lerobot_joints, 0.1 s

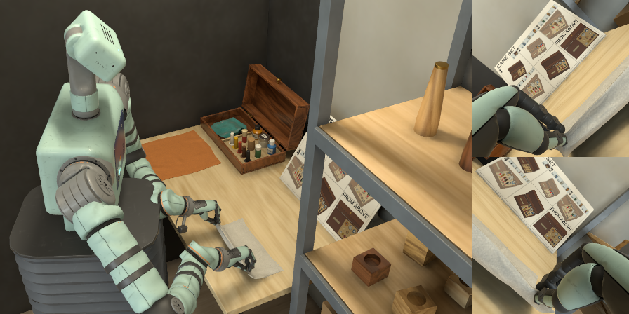R joints 38 47 -80 113 -7 -62 106, 417 -90 55, 37 16 -92, 84 36 40, 0, tips 13 31 105, 18 41 105, 3 38 105. L joints 6 20 -61 115 -12 -114 120, 334 108 55, 37 16 -92, -84 -36 -40, 0, tips 13 -32 105, 18 -43 106, 3 -38 103. Torso joints 299. Base. Camera 313 -1149 1218, 5 81 -59, 100 -6 0
{"right_j1.pos": 38.2, "right_j2.pos": 47.3, "right_j3.pos": -79.7, "right_j4.pos": 113.3, "right_j5.pos": -6.7, "right_j6.pos": -61.5, "right_j7.pos": 105.7, "right_grip.pos": 0, "right_thumb_x.pos": 12.5, "right_thumb_y.pos": 31.4, "right_thumb_z.pos": 105.1, "right_index_x.pos": 17.6, "right_index_y.pos": 40.6, "right_index_z.pos": 105.0, "right_middle_x.pos": 3.3, "right_middle_y.pos": 38.1, "right_middle_z.pos": 105.2, "left_j1.pos": 6.0, "left_j2.pos": 19.6, "left_j3.pos": -61.1, "left_j4.pos": 115.0, "left_j5.pos": -12.2, "left_j6.pos": -114.3, "left_j7.pos": 120.1, "left_grip.pos": 0, "left_thumb_x.pos": 13.4, "left_thumb_y.pos": -31.9, "left_thumb_z.pos": 105.1, "left_index_x.pos": 18.2, "left_index_y.pos": -42.6, "left_index_z.pos": 105.7, "left_middle_x.pos": 2.6, "left_middle_y.pos": -37.7, "left_middle_z.pos": 103.1, "t1.pos": 299.0, "forward.pos": 0.0, "left.pos": 0.0, "turn_left.pos": 0.0}

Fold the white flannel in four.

{"right_j1.pos": 34.9, "right_j2.pos": 48.0, "right_j3.pos": -80.0, "right_j4.pos": 113.5, "right_j5.pos": -11.5, "right_j6.pos": -60.7, "right_j7.pos": 107.4, "right_grip.pos": 1, "right_thumb_x.pos": 16.5, "right_thumb_y.pos": 60.2, "right_thumb_z.pos": 91.1, "right_index_x.pos": 15.7, "right_index_y.pos": 23.1, "right_index_z.pos": 96.2, "right_middle_x.pos": 4.1, "right_middle_y.pos": 28.7, "right_middle_z.pos": 99.3, "left_j1.pos": 4.3, "left_j2.pos": 18.9, "left_j3.pos": -63.5, "left_j4.pos": 113.0, "left_j5.pos": -15.2, "left_j6.pos": -113.9, "left_j7.pos": 122.5, "left_grip.pos": 0, "left_thumb_x.pos": 16.7, "left_thumb_y.pos": -61.4, "left_thumb_z.pos": 90.4, "left_index_x.pos": 15.3, "left_index_y.pos": -22.3, "left_index_z.pos": 95.3, "left_middle_x.pos": 3.8, "left_middle_y.pos": -32.6, "left_middle_z.pos": 99.7, "t1.pos": 300.1, "forward.pos": 0.0, "left.pos": 0.0, "turn_left.pos": 0.0}
